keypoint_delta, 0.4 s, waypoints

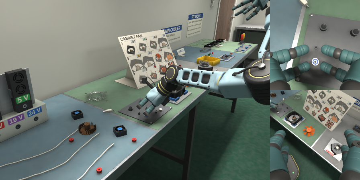R 558 75 1208, -80 60 3, -2 -9 100, 112, tips 19 -66 131, 19 66 131, -19 66 131, -19 -66 131. L 31 433 800, -55 79 28, 45 0 89, 18, tips 19 17 109, 19 -17 109, -19 -17 109, -19 17 109. Base. Camera 462, 0 39 92, 100 0 0

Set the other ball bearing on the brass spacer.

R499500500 L498515501502500501501500501i500500500m500500500r500500500 B500500500
